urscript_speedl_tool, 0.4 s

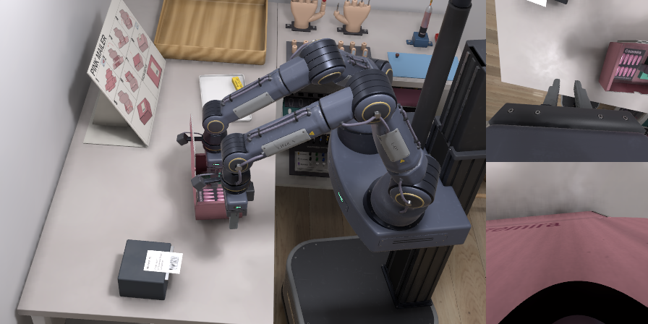R -9 1376 1316, 0 100 0, -12 0 99, 41. L 43 1258 1064, 0 100 0, -13 0 99, 26. Base. Camera 1393, 4 71 71, 100 -5 0

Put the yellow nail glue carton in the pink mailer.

speedl(in_tool([0.000, 0.000, -0.041, 0.00, 0.00, 0.00]), a=5) # right
rq_move(144) # right
speedl(in_tool([0.000, 0.000, 0.000, 0.00, 0.00, 0.00]), a=5) # left
rq_move(194) # left
set_base([0.000, 0.000, 0.000])
